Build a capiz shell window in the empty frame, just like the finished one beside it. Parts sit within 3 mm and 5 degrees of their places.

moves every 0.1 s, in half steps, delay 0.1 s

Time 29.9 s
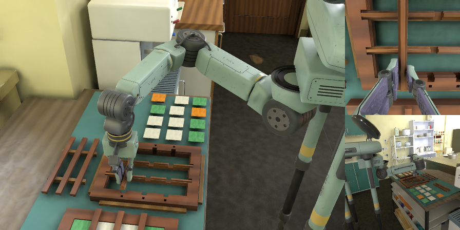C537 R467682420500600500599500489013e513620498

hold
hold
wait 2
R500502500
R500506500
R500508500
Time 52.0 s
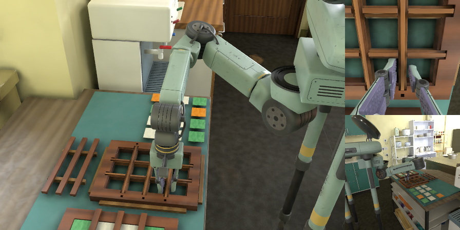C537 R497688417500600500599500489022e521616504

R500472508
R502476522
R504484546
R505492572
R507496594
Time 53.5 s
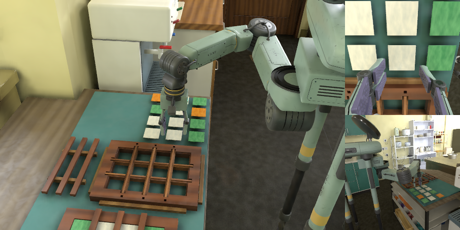C537 R502684478500600499599500489060e577624529

R500510508
R500506502
R500502500
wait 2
R498506500
R498514500
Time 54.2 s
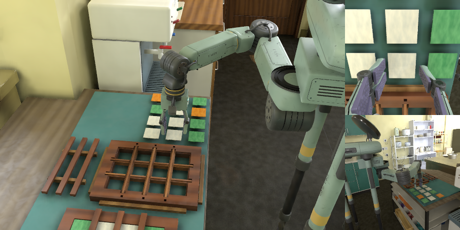C537 R502685479500600500599500489060e577624529

R498518500
R498516500
R500512500
hold
R500502500
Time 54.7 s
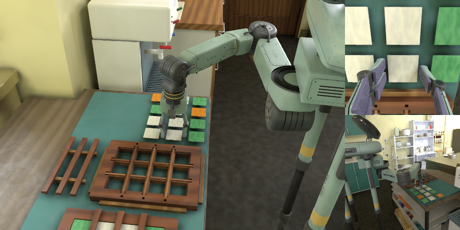C537 R502689479500600500599500489060e577626530

R500502500500500500492
hold
hold
hold
hold
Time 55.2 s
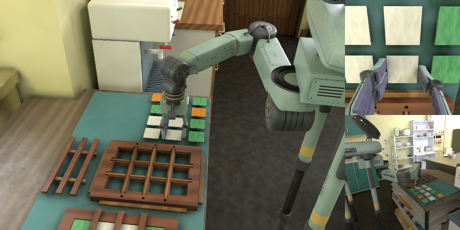C537 R502690479500600500599500489054e577626530

hold
R500492500500500500497
R500486500
R500476500
R498472496
R494472482
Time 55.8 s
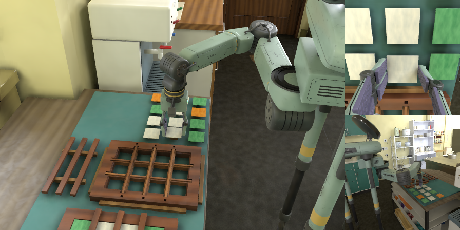C537 R502686479500600500599500489054e577625530

R488478462
R481488434
R475494412
R471502402
R471506404e398494471
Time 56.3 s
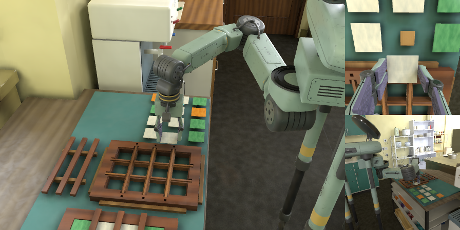C537 R498682463500600500599500489054e565620527

R479508426e420500473
R486508450
R492508476
R496506490
hold
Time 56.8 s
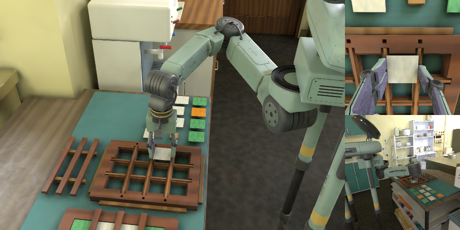C537 R493684449500600500599500489054e546619521

hold
hold
R500504502
R500508502
R500508502
R500504500
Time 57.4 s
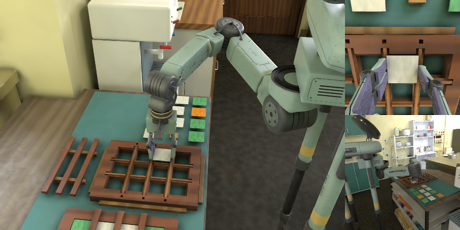C537 R493685449500600500599500489054e546620522

R500502500
hold
hold
hold
R500500500500500500506
hold
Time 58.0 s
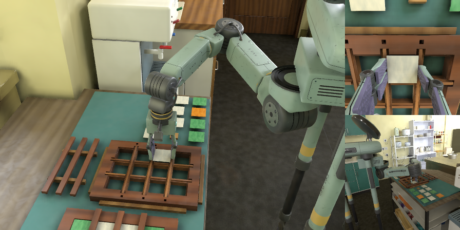C537 R493686449500600500599500489054e546620522

hold
hold
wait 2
R500496500
R500490502
R496486510
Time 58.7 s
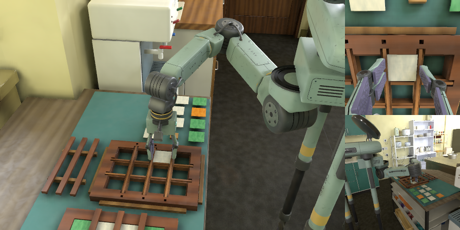C537 R493685449500600500599500489060e546620522

R494484522
R486486544
R477490568
R471496588
R469502598
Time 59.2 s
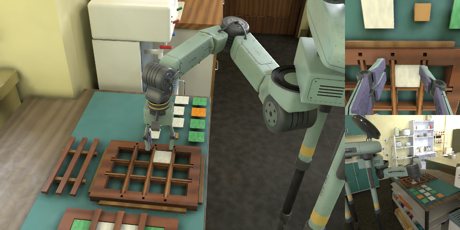C537 R490682458500600500599500489060e552620524

R471506592
R475510580
R481512558
R490514534
R496510512
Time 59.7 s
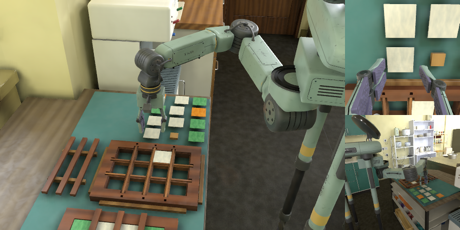C537 R483684480500600499599500489060e561624527

R498506502
hold
R500502500
hold
hold
R500506498
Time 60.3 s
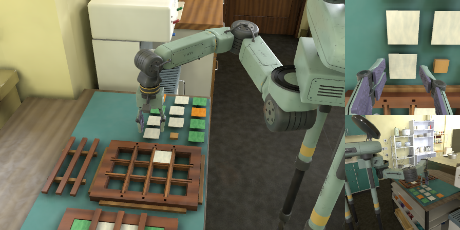C537 R483685481500600500599500489060e561624527

R500512498
R502516498
R502516500
R500514500
R500508500
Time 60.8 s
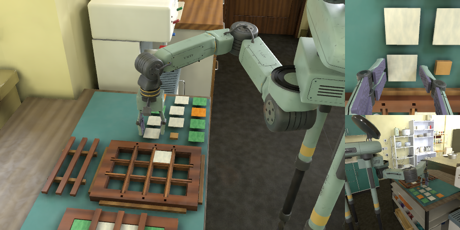C537 R483688481500600500599500489060e561625527

R500504500
hold
hold
R500500500500500500492
hold
